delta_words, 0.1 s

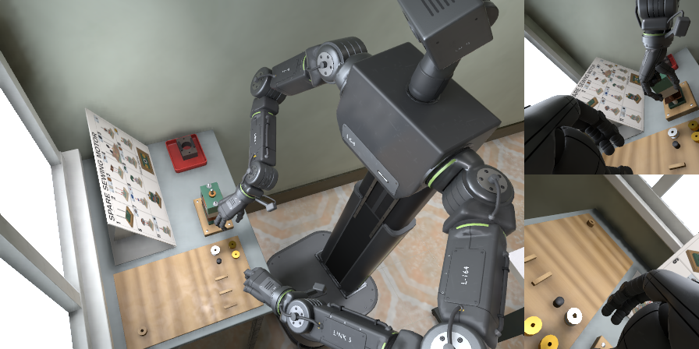R -11 1082 541, 0 100 0, -88 0 -48, 33, tips 13 16 105, 20 62 105, 5 62 105, -8 34 55, -18 33 50. L 61 963 318, -21 96 20, 69 29 -66, 19, tips 13 -23 105, 20 -55 106, 6 -55 105, -8 -34 55, -18 -33 50. Base. Camera 1220, 6 83 55, 100 -8 0

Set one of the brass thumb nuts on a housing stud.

R right 6 down 57 near 15 ccw 3 open 1t500499500i500500500m501500500r500500500l500500500 L right 0 open 1t500501500i500500500m500500500l500500500 B500500500
